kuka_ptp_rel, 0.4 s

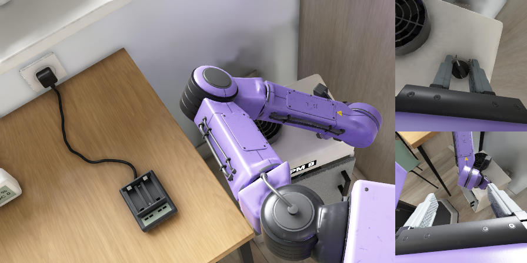R joints 117 50 77 125 126 50 -56, 359 22 870, -12 78 -62, 98 18 4, 94. L joints 89 45 57 122 -109 -105 -16, 462 239 571, 48 42 -77, 66 -75 -1, 33. Torso joints 500. Camera -180 218 1685, 43 24 -87, 23 -96 -15

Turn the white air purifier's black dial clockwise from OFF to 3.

L: PTP_REL {A1 2.09, A2 7.71, A3 -4.08, A4 4.81, A5 -15.94, A6 14.63, A7 -19.19}
L: GRIP(0.0)
